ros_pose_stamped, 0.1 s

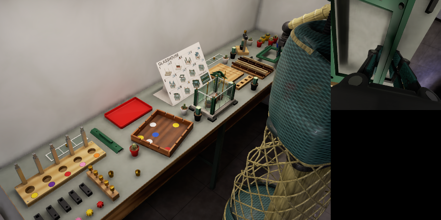R 847 -542 64, -1 -1 -100, -88 -48 1, 29. Base. Camera -790 1007 1134, 74 -26 -62, -33 -94 0
pose: {position: {x: 0.8472, y: -0.5421, z: 0.0643}, orientation: {x: 0.860, y: -0.510, z: -0.001, w: 0.007}}
gripper: {position: 0.0287}
base: {forward: 0.0000, left: 0.0000, turn_left: 0.000}

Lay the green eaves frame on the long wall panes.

pose: {position: {x: 0.8479, y: -0.5427, z: 0.0669}, orientation: {x: 0.860, y: -0.510, z: 0.001, w: 0.004}}
gripper: {position: 0.0000}
base: {forward: 0.0003, left: 0.0000, turn_left: 0.000}
